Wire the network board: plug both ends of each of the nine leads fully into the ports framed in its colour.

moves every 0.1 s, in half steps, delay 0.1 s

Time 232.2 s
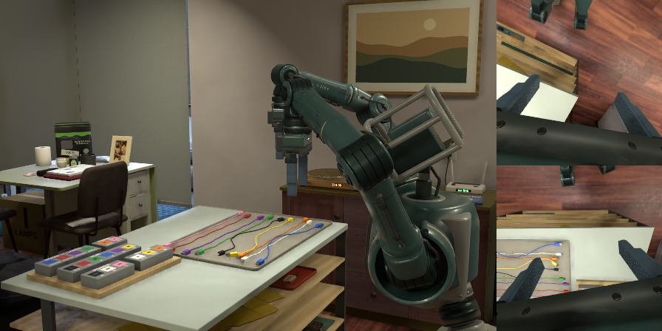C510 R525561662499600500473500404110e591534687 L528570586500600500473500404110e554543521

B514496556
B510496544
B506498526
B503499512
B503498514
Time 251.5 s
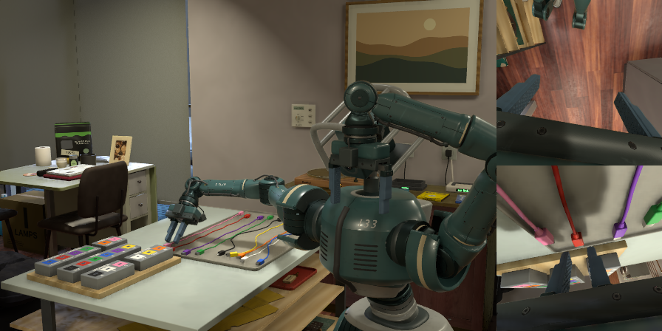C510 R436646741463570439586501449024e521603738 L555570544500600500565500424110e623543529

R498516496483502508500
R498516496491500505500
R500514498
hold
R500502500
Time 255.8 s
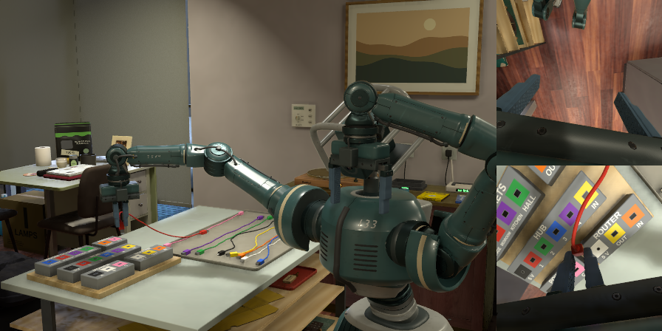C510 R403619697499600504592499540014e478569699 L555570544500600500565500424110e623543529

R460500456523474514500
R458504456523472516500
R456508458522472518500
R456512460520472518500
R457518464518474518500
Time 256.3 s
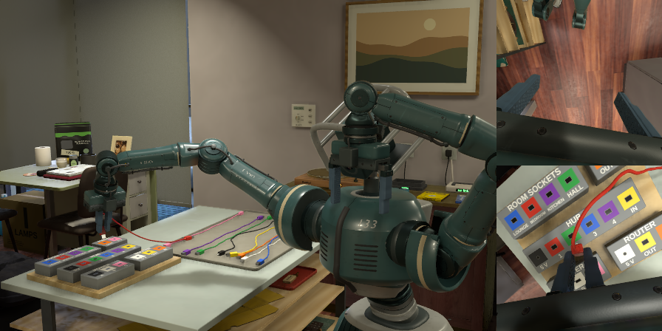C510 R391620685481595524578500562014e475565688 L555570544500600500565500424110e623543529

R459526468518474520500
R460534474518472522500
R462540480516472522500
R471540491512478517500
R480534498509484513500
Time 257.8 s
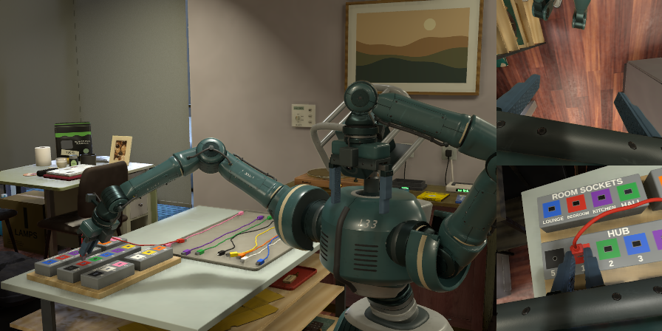C510 R380634678449580532553500585014e474564685 L555570544500600500565500424110e623543529

R500516500
R500518500
R500526500498500498500
R500540502496500496500
R500548502497500494500
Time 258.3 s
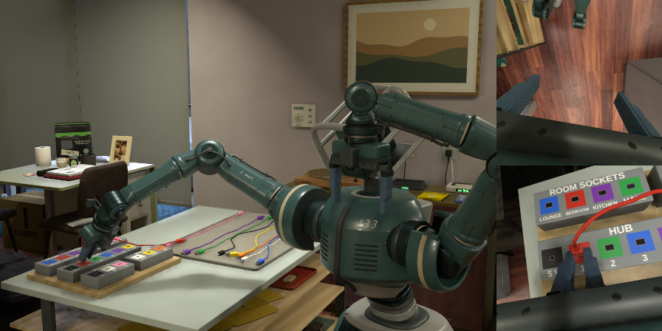C510 R380638678449580532553500585014e473566684 L555570544500600500565500424110e623543529

R500560502495500491500
R500556502
hold
hold
R500536502495498489500
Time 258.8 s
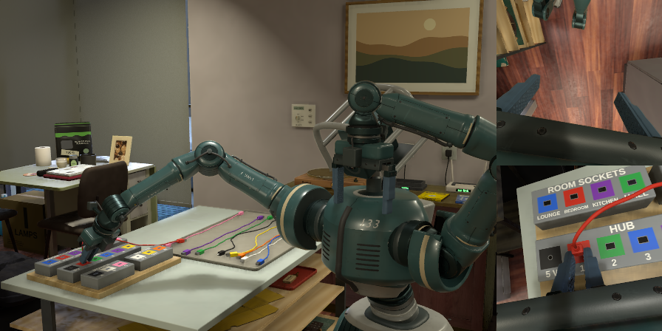C510 R380639678448579533553500585014e472567683 L556570543500600500565500424110e623543529

R500518502497498492500
R500506500499500494500
R500498500
R500496500500500498500
hold
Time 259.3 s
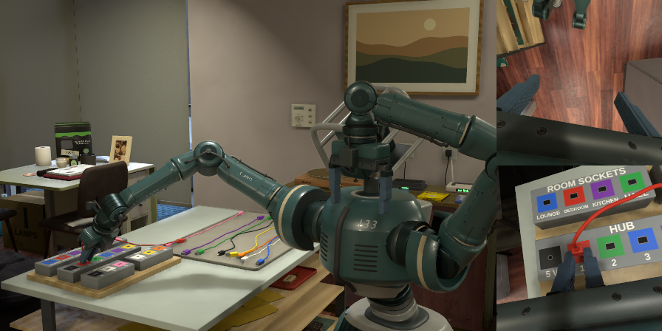C510 R380639678450580532553499585014e473566684 L555570544501600500566500424110e623543529

hold
R500496500500500502510
hold
hold
hold
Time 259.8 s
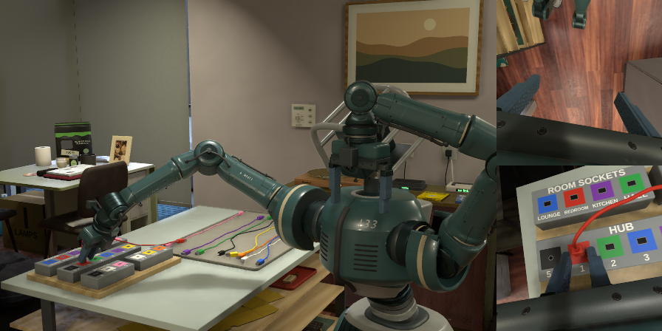C510 R380638678449580532553500585024e473566684 L555570544500600500565500424110e623543529

R502500498
R511484493
R519464488
R523444486
R526430484
R521424486
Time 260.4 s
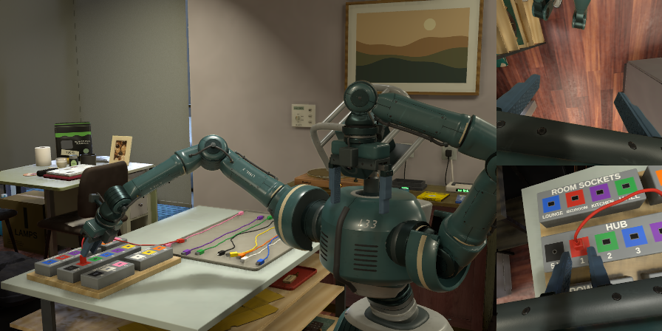C510 R383631676449580532553500585024e476561685 L555570544501600500565500424110e623543529

R517422490e523478512
R511430493500500498500e514494521
R504440498e506500517
R500456500
R500470500
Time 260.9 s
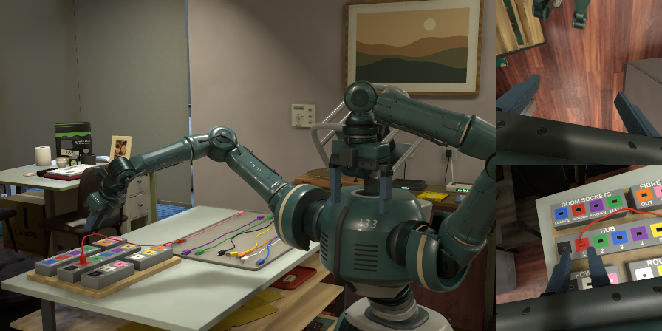C510 R387612673449580532553500585024e482556688 L555570544501600500565500424110e623543529

R500484498
hold
R500500500
hold
hold
R500492500e500492502 L500492500e500492500
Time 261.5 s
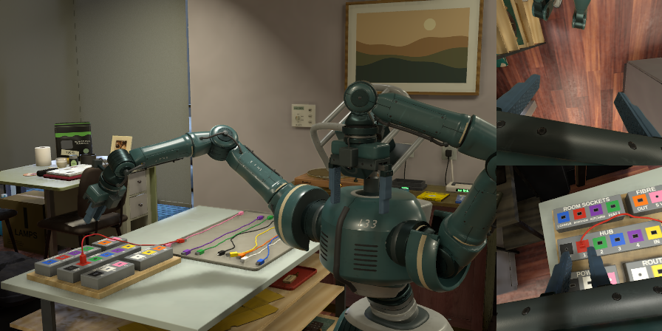C510 R387607673449580532553499585024e482555688 L555570544501600500565500424110e623543529

R500480500e500480502 L500478500e500478500
R500466500e500464500 L500464500e500464500
R500454500e502456500 L500454500e500458502
R500448500e502456500 L500450500e498456502
R500450500e502456500 L500452500e498456502
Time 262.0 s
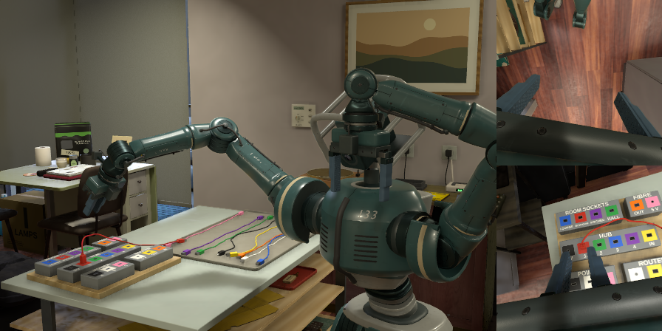C510 R387600673449580532553500585024e482549688 L555563544500600500566500424110e623536529

R500456500e500456500 L500456500e500458500
R500458500e500458500 L500458500e500458500
R500460500e500460500 L500460500e500460500
R500462500e500460500 L500460500e500460500
R500460500e500458500 L500460500e500460500
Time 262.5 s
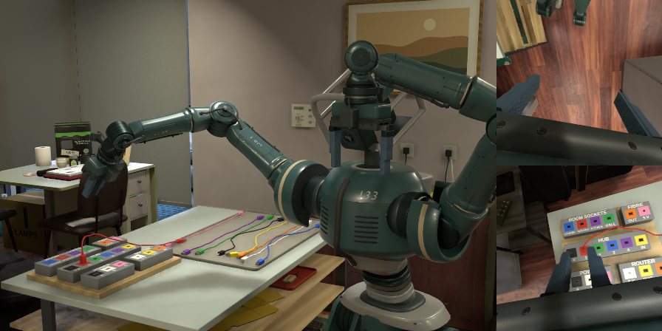C510 R388587673449580532553499585024e483537688 L555550544500600500565500424110e623524530

R500460500e500458500 L500460500e500460500
R500464500e500460502 L500466500e502460498
R500476500e498466502 L500476500e504466496
Re498482502 Le504482498
hold
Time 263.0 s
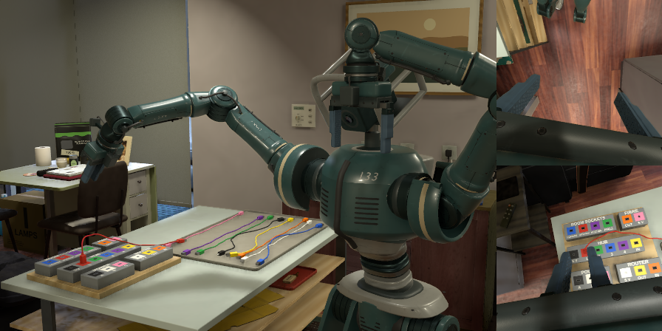C510 R388578673449580532553500585024e482526688 L555541544500600500565500424110e623514529

hold
hold
hold
B497498500
B491492501
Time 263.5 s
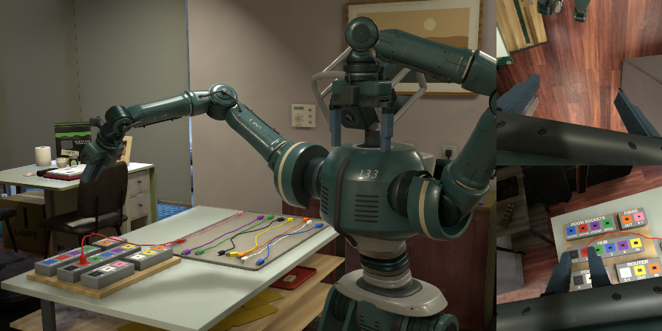C510 R388578673449580532553499585024e482526688 L555541544500600500565500424110e623513529

B485486502
R499500506 B484485502
B489490501
hold
hold
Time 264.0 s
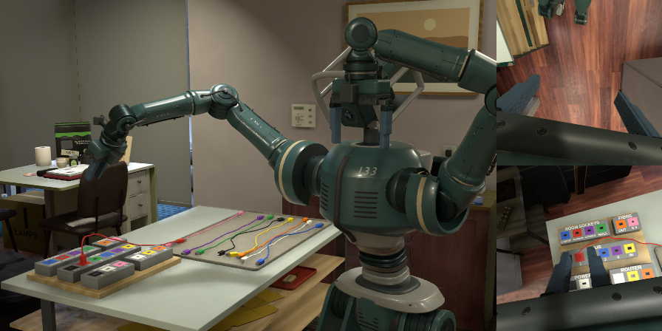C510 R388578682449580532553500585024e483526696 L556540553500600500566499425110e625513538

hold
hold
hold
hold
hold
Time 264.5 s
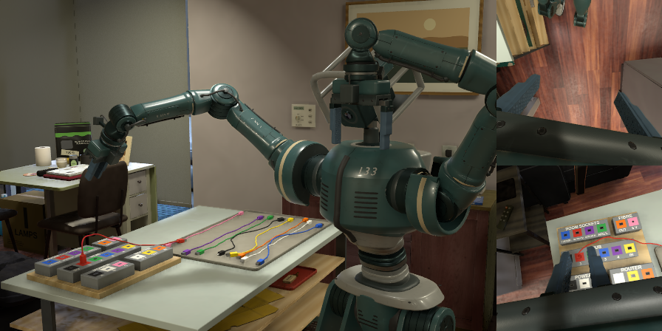C510 R388578681449580532553500585024e483526696 L556541552500600500566500425110e625513538

hold
R502502504
R512508521498498498500
R524516543496494496500
R533524557493484487500
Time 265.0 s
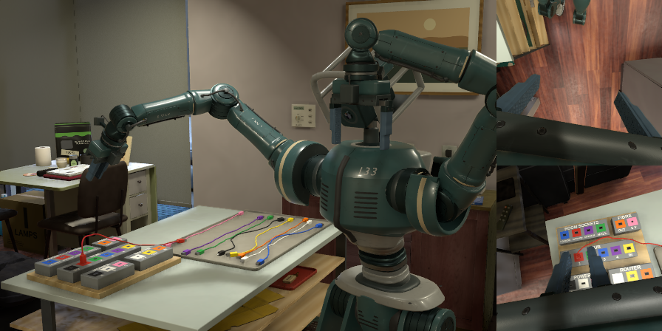C510 R389578682450581531552499585024e484526698 L556541552501600500566500425110e625513538

R534528562492476481500
R534530562490472477500
R536530560490472475500
R536530560492472475500
R536530562494472475500
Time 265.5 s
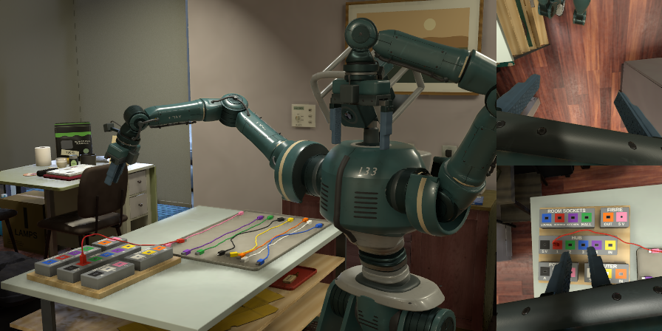C510 R399586699459590514533500595024e491535718 L556541552501600500566500425110e625513538

R534530562496472476500
R534532560496472476500
R536534560499472474500
R536534560501470474500
R534534560503470474500
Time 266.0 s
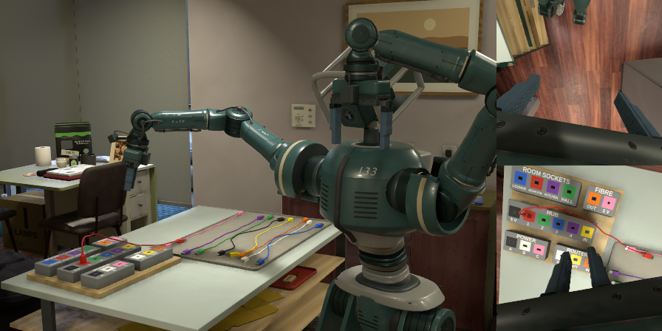C510 R409595715479598501506500600024e494545727 L556541552500600500566500425110e625513538

R534536560503472474500
R534538560503472474500
R533538557504472476500
R533540555508472477500
R533542555508472477500
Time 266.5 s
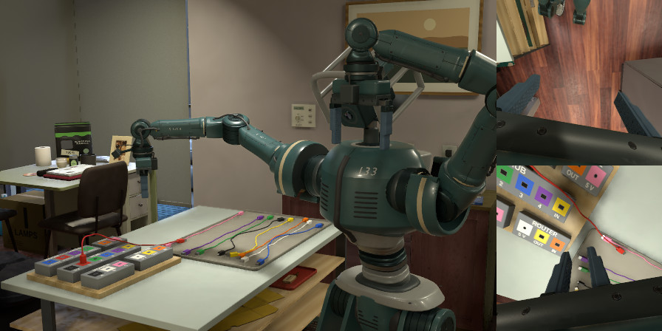C510 R418605731503600500479500598024e492550728 L556541552500600500566500425110e625513538

R533546555508472477500
R531548553510472477500
R529550549512472477500
R528552547512470477500
R526556543514470479500
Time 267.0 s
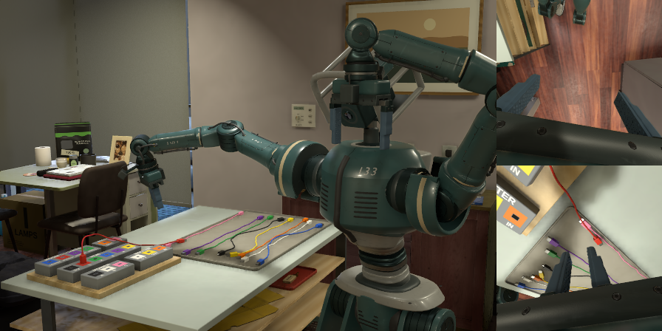C510 R427618745523597512454500589024e489556727 L556541552500600500566500425110e625513538

R524560539516472481500
R519556530514476483500
R512550519512480485500
R507540511509484489500
R503528506507488495500
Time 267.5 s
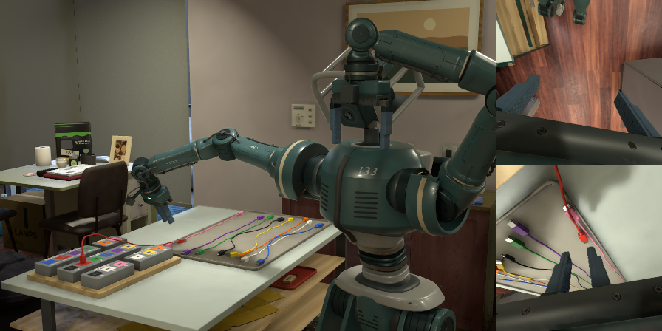C510 R433633754534589531433500575024e486563727 L556541552500600500566500425110e625513538

R502514502504494498500
hold
hold
hold
hold
Re503512506
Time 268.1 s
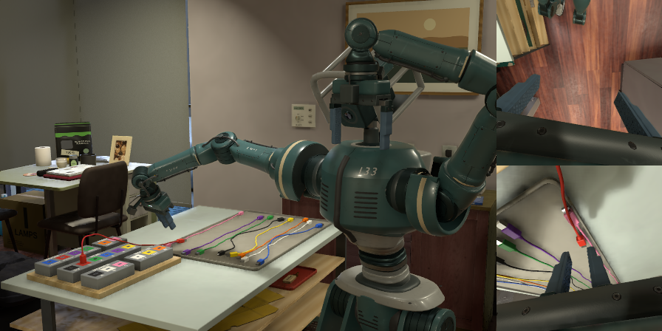C510 R434637755535587535429500571024e485565726 L556541552500600500566500425110e625513538

hold
Re503520508
hold
Re505514507
hold
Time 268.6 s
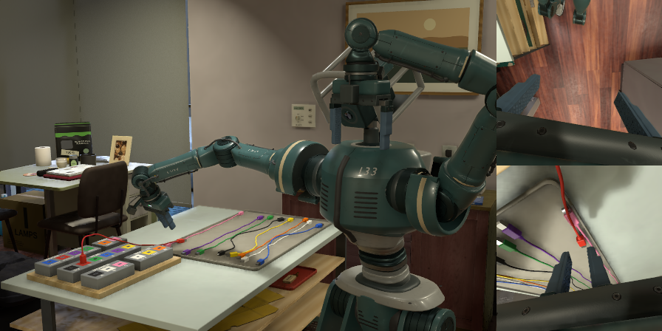C510 R434637755535587535430500571024e486568728 L556541552501600500566500425110e625513538

hold
R500500502e502512504
Re501516506
hold
R500500500
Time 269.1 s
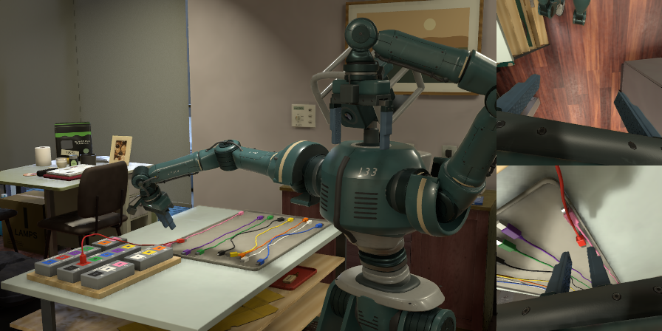C510 R434637755535587535430500571024e487571729 L556541552501600500566500425110e625513538

Re500512500
Re504514502 Le500500500
hold
hold
Re500512500
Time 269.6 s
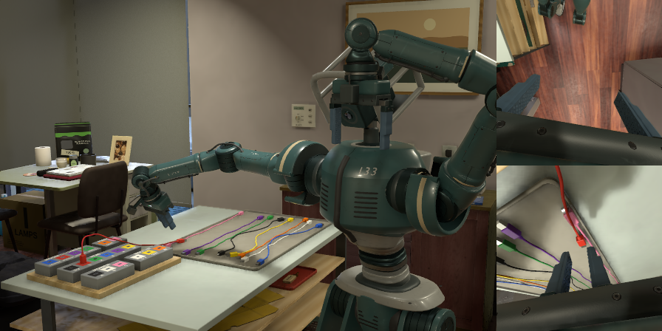C510 R434637755535587535430500571024e488573730 L556541552501600500566500425110e625513538

Re502514502 Le500500500
hold
hold
Re502510500 Le500500500
hold
